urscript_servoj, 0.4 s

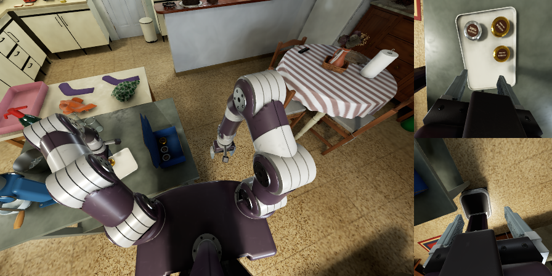R joints -9 9 41 118 0 12 9, 317 -147 169, 0 0 -100, 0 -100 0, 94. L joints 35 39 34 73 -18 34 80, 406 481 128, -7 15 -99, 98 19 -4, 69. Torso joints 795. Base. Camera 10 -10 856, 52 -9 -85, -17 -99 0
servoj([-0.1598, 0.1541, 0.7181, 2.0565, 0.0043, 0.2123, 0.1556]) # right
rq_move(0) # right
servoj([0.6189, 0.6883, 0.5861, 1.2726, -0.3095, 0.5853, 1.3981]) # left
rq_move(68) # left
set_torso([0.795])
set_base([0.000, 0.000, 0.0000])

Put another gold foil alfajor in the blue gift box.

servoj([-0.1591, 0.1319, 0.7743, 2.0192, 0.0019, 0.2162, 0.1573]) # right
servoj([0.6743, 1.0562, 0.3297, 1.0706, -0.2617, 0.6173, 1.2919]) # left
set_torso([0.799])
set_base([0.000, 0.000, -0.0002])
